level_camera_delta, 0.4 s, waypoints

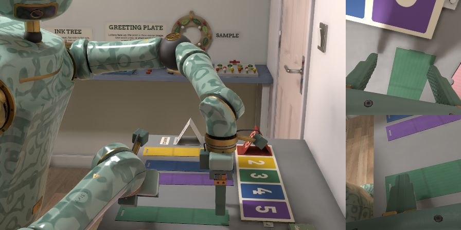R -75 439 908, 8 58 81, 99 1 -11, 0. L 104 474 934, 2 100 0, -10 1 -100, 79. Base. Camera 1200, 0 29 96, 100 0 0

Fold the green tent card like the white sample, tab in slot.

R500500500500500500501 L494505477500500502500 B500500500
